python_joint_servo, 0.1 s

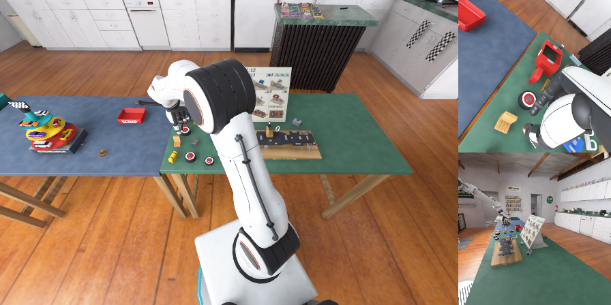R joints -13 27 95 -39 46 43, 699 103 101, -16 6 -99, 89 -42 -17, 6, tips 21 46 176, 22 86 178, 9 62 106, -14 57 94, -31 55 84. Torso joints 524. Base. Camera 11 128 733, 56 -24 -79, -39 -92 0
arm.servo_j([-0.219, 0.464, 1.655, -0.675, 0.806, 0.750])
arm.gripper.move(0.006)
arm.move_thumb(0.021, 0.046, 0.176)
arm.move_index(0.022, 0.086, 0.178)
arm.move_middle(0.009, 0.062, 0.106)
arm.move_ring(-0.014, 0.057, 0.094)
arm.move_little(-0.031, 0.055, 0.084)
torso.move(0.524)
base.move(0.000, 0.000, 0.000)

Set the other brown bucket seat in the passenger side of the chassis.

arm.servo_j([-0.267, 0.510, 1.624, -0.734, 0.799, 0.846])
arm.gripper.move(0.007)
arm.move_thumb(0.021, 0.047, 0.176)
arm.move_index(0.022, 0.087, 0.178)
arm.move_middle(0.009, 0.062, 0.105)
arm.move_little(-0.030, 0.055, 0.084)
